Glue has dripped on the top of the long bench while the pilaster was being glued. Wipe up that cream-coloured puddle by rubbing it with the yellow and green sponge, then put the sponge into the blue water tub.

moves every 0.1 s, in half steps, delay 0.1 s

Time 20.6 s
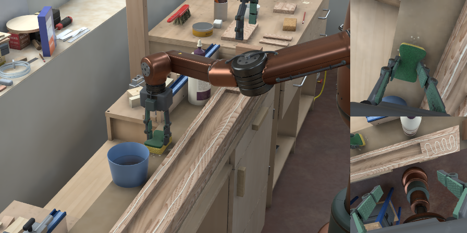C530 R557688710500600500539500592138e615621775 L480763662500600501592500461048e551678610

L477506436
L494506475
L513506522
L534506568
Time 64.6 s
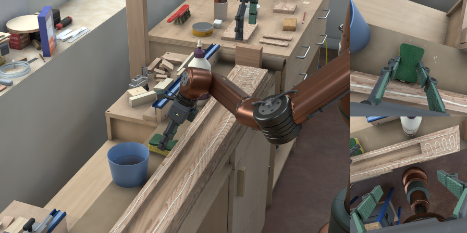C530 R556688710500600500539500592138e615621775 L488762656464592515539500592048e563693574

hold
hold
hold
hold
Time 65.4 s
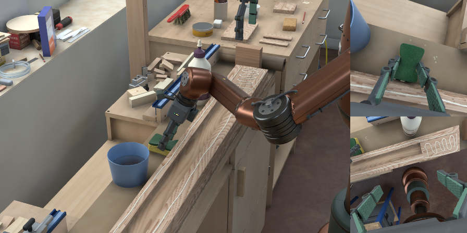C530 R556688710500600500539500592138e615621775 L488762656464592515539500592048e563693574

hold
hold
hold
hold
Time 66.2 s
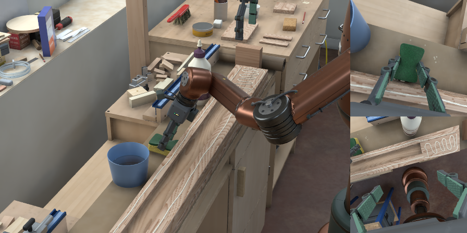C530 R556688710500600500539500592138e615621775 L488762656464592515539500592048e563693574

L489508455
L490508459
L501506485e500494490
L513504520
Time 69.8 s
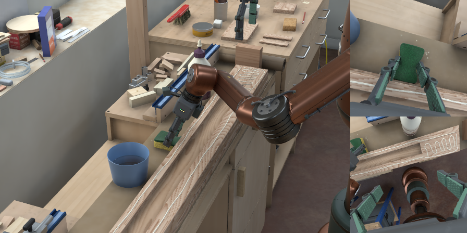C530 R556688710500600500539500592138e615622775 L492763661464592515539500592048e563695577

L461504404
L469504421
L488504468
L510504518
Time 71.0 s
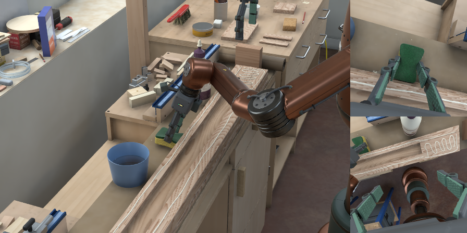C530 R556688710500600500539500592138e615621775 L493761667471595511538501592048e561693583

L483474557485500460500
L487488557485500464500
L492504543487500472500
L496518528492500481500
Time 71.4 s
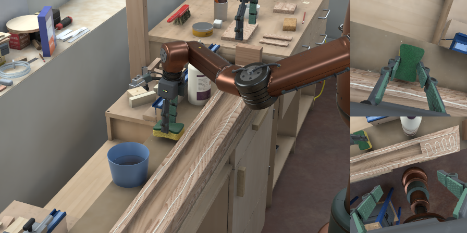C530 R556688710500600500539500592138e615621775 L489757677494600503539500592048e553685605

L500536510496500491500
L500544502
L500536498
hold
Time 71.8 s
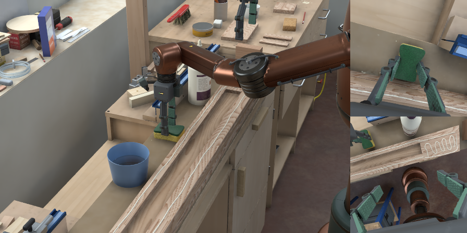C530 R556688710500600500539500592138e615621775 L489762679500600500539500592048e554683618

hold
hold
hold
hold
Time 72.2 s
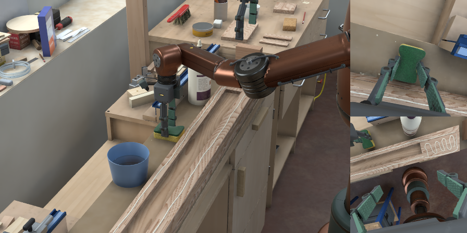C530 R556688710500600500539500592138e615621775 L489763679500600500539500592048e554684619

hold
hold
hold
hold
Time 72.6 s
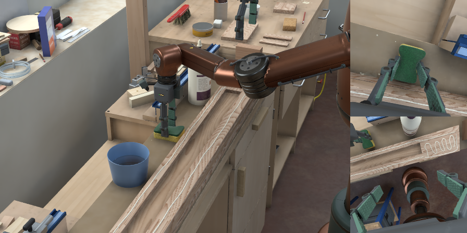C530 R557688710500600500539500592138e615621775 L489763679500600500539500592048e554684619

hold
L493506481
L485506464
L480506451e491496471
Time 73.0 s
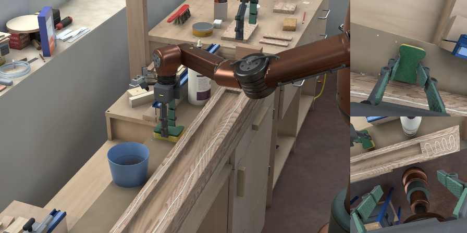C530 R557688710500600500539500592138e615621775 L489763678500600500539500592048e554684619

L481506453
L493506481
L508506517
L525506554
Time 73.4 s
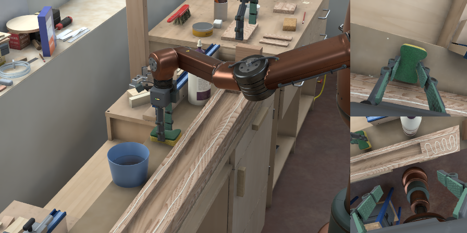C530 R556688710500600500539500592138e615621775 L487763674500600501539499592048e553683615

L534506576
L538506582
L530506567
L512504526
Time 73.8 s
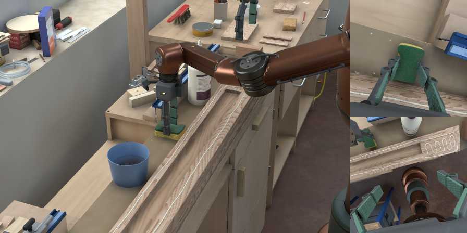C530 R556688710500600500539500592138e614621774 L491764684500600500538500592048e555684622

L493504481
L475506438
L465506414
L462506406e488494441
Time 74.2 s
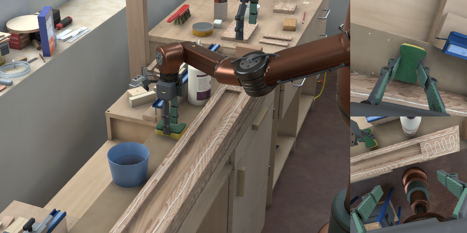C530 R557688710500600500539500592138e615621775 L490763682500600500539500592048e555684622

L470506423
L488506468
L510506516
L528506559
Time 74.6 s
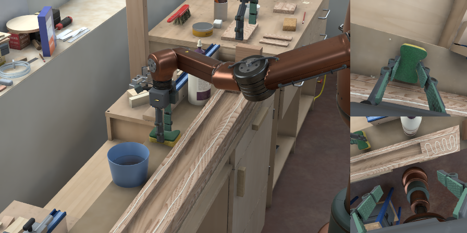C530 R556688710500600500539500592138e615621775 L486763672500600501539499592048e553683614

L538504583
L542504591
L534504576
L515506529
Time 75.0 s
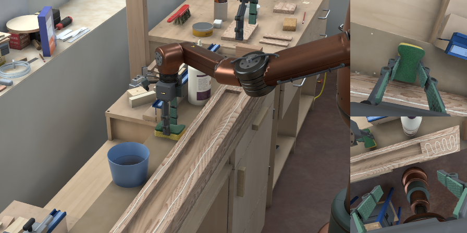C530 R556688710500600500539500592138e614621775 L492763685500600500539500592048e555684624

L493506481
L475506436
L463506412
L461506404
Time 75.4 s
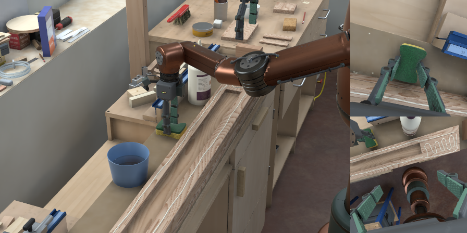C530 R557688710500600500539500592138e615621775 L490763682500600500539500592048e555684622

L469506421
L488506466e495496481
L508506515e497496513
L526506560
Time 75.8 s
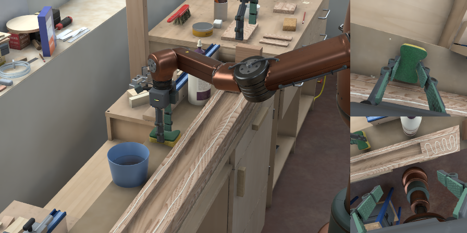C530 R556688710500600500539500592138e615621775 L486763672500600501539499592048e553684614

L539504585
L542504593
L534504576
L513504530
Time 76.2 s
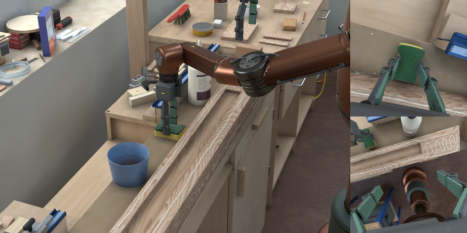C530 R556688710500600500539500592138e614622774 L491763684500600500538500592048e554684621

R500500500 L493504479
L474506432
L461506404
L458506399
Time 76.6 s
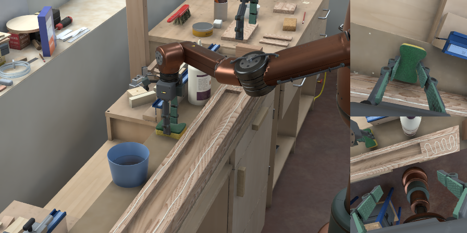C530 R557688710500600500539500592138e615622775 L490763681500600500539500592048e554684622

L465504412
L478486440
L484464459e487478464
L485434460
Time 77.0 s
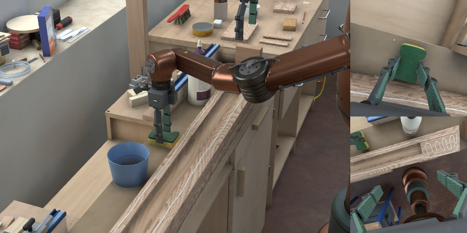C530 R556688710500600500539500592138e615622775 L484761667500600501539499592048e553683610

L480406451499500502500
L473390439501500506500
L468388427503500505500
L461404415504500507500
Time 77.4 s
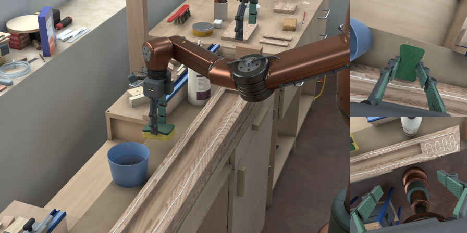C530 R556688710500600500539500592138e614622775 L481747659498600501539500592048e550677602

L452424402504500509500
L445454390505500511500
L440476383505500511500e507478433
L439492381504500509500
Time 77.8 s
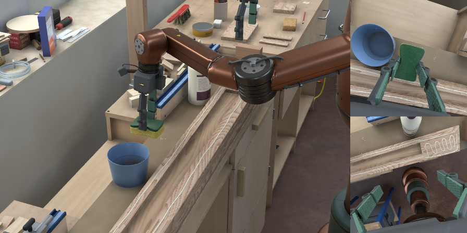C530 R556688710500600500539500592138e615622775 L472734642492600504539500592048e550671589

L440498387502500508500
L451500407
L463500431501500504500
L481498461
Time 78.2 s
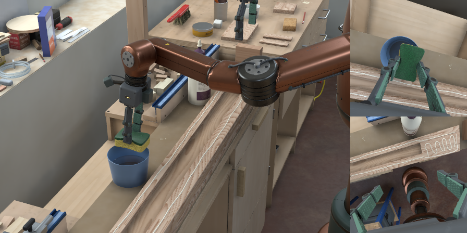C530 R556688710500600500539500592138e615622775 L462734622488599506539499592048e551668581

L492498481
hold
hold
hold
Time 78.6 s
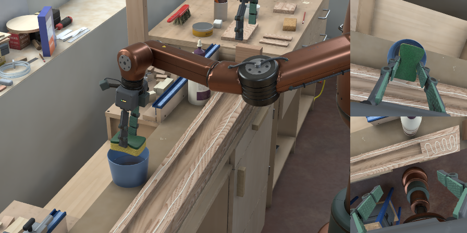C530 R556688710500600500539500592138e615622775 L461734620487599506539500592048e551668581

L502512501
L502526500
L502546500
L500560500
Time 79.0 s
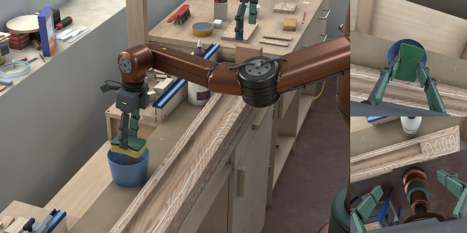C530 R556688710500600500539500592138e615622775 L461738620487599506539500592048e551670581

L500562500
L500556500
L502544500
L502536500
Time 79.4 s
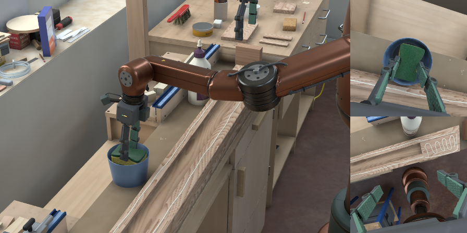C530 R556688710500600500539500592138e615622775 L460747620487599506539500592048e552673583

L502532500
L500526500
L500518500
hold
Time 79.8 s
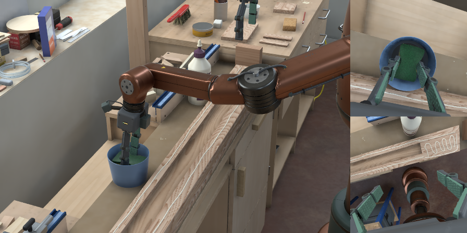C530 R556688710500600500539500592138e615622775 L461752620487599506539500592048e552676585

L502502500
hold
hold
L500498500500500500522
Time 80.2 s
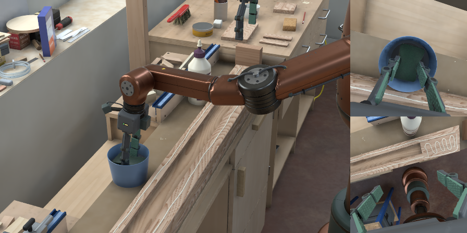C530 R556688710500600500539500592138e615622775 L461753620487599506539500592048e553677585

hold
hold
hold
hold
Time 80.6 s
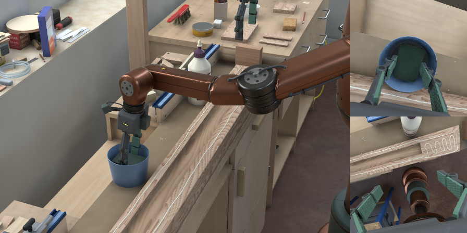C530 R556688710500600500539500592138e615622775 L461753620487599506539500592066e553677585

hold
hold
L502488500
L504474499
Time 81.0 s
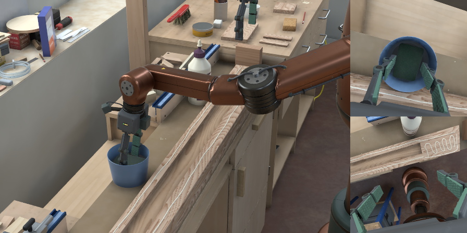C530 R556688710500600500539500592138e615622775 L461753620487599506539500592070e553677585

L504454499
L506440499e496470474
L510422498
L520410497
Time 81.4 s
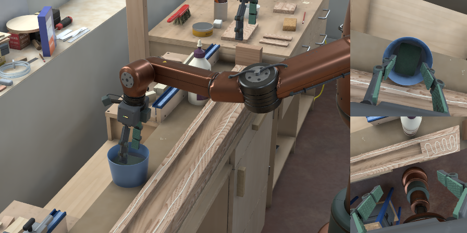C530 R556688710500600500539500592138e615622775 L462743619487599505539500592070e552672581

L538408497
L558416494
L570430494
L568442494
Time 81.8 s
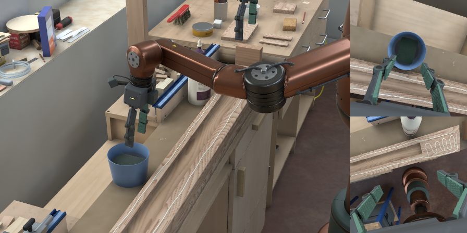C530 R556688710500600500539500592138e615622775 L470728619486599505539500592070e555667569

L556458495
L540470497
L524484498
hold
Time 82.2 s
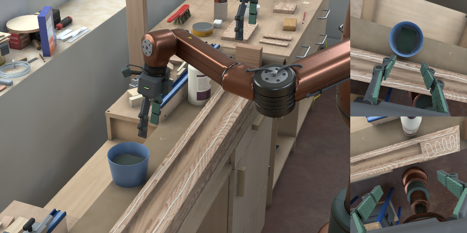C530 R556688710500600500539500592138e615622775 L477723618487599505539500592070e558665562

hold
hold
hold
hold
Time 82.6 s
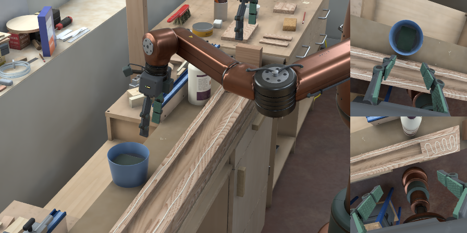C530 R556688710500600500539500592138e615622775 L478722618487599506539500592070e558665561

hold
hold
hold
hold
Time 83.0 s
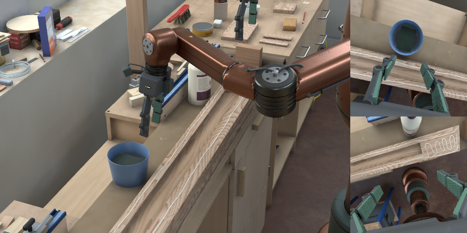C530 R556688710500600500539500592138e615622775 L478722618487599506539500592070e558665561

hold
hold
hold
hold
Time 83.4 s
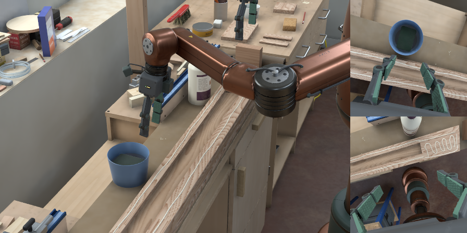C530 R556688710500600500539500592138e615622775 L478722618487599506539500592070e558665561

hold
hold
hold
hold
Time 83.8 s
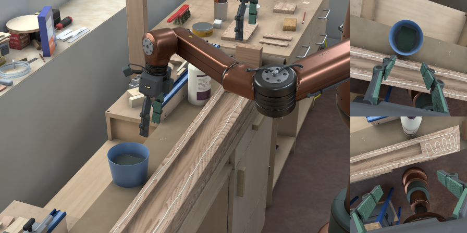C530 R556688710500600500539500592138e615622775 L478722618487599506539500592070e558665561

hold
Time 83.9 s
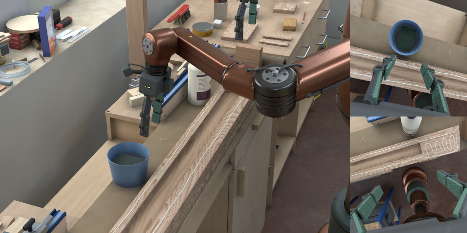C530 R556688710500600500539500592138e615622775 L478722618487599506539500592070e558665561

hold
hold
hold
hold
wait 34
done
